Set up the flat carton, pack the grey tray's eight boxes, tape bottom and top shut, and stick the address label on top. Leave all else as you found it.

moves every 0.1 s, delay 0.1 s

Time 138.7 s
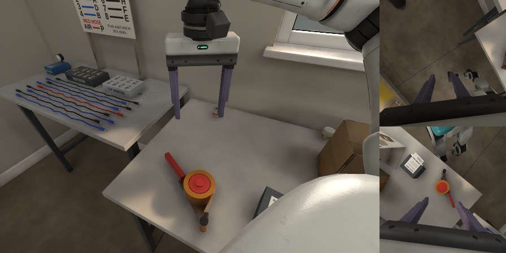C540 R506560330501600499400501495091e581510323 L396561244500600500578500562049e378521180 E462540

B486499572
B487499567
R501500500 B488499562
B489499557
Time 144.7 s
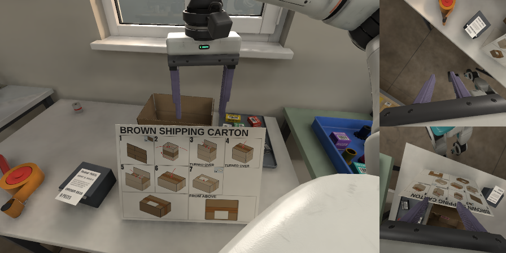C540 R507560330501600500400501496091e579509323 L396561244500600500578500562049e379521176 E462540

hold
hold
hold
R505500510501501500500
R511500522503501500500
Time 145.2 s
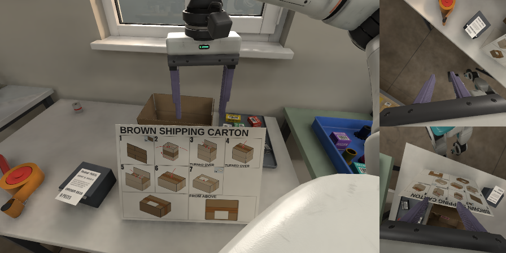C540 R508560332501600500400501497091e580509323 L396561244500600500578500562049e379521176 E462540

R519500537504502500500
R526500549506503500500
R529501556507504500500
R530501558508504500500e512507496
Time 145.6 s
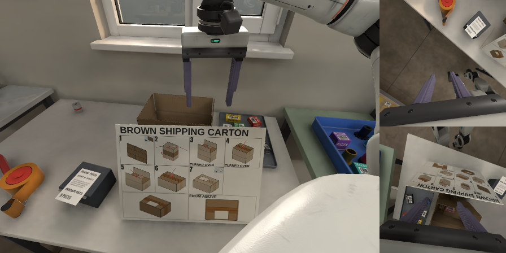C540 R518560351501600508400501501091e585514322 L396561244500600500578500562049e379521176 E462540

R530504558508504500500e510505496
R529507557508503499497
R529517556508503499500
R527525554509504499500
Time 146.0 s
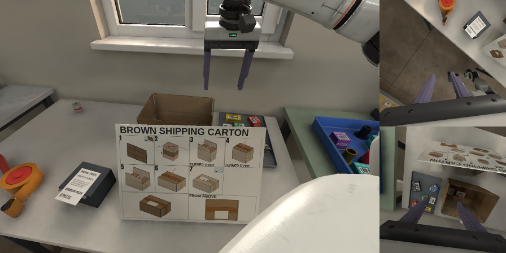C540 R529563373502599516400501506091e589517322 L396560244500600500578500562049e379520176 E462540

R526532551509504499497
R525536548508503499500
R523540547508503499500e500510502
R522542546509504500500e498508503
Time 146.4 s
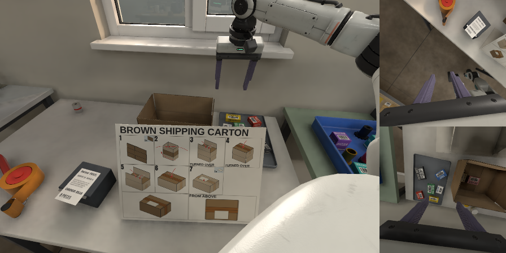C540 R541578395504596527401501511088e589522323 L396560244500600500578500562049e379520176 E462540

R521543543509504500500
R521545541508503499500
R519547540508503499500
R518548538509504499500
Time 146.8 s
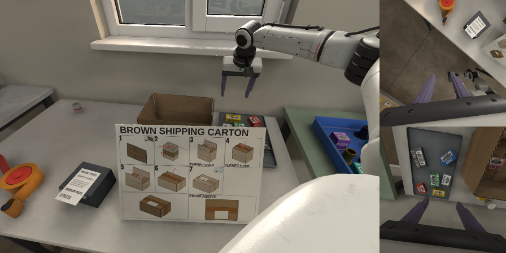C540 R551597413507593536401501517088e585528326 L396561244500600500578500562049e379521176 E462540

R516549533508503499500
R513547527507503499500
R508536519505502499500
R504523512504501500500
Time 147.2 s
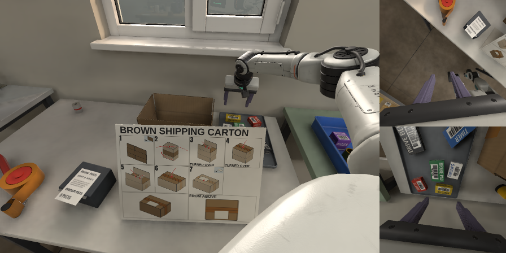C541 R558619427512589545403502523088e577537329 L396561244500600500578500562049e379520176 E462540

R501511506
hold
hold
hold
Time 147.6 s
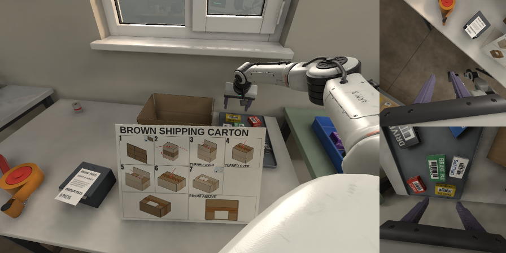C540 R559622428512588547403501523088e576539330 L396561244500600500578500562049e379521176 E462540

R499506500500500500503
R500514500500499500511e494502502
R500523500e492509502
R501527501e492516500
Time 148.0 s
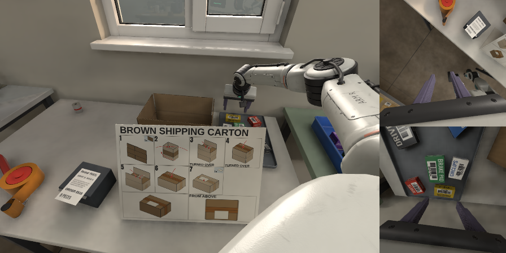C540 R559628428511588547402501522089e573541330 L396561244500600500578500562049e379520176 E462540

R501527500500499501500e492515501
R500522500
R500514500
R500509500
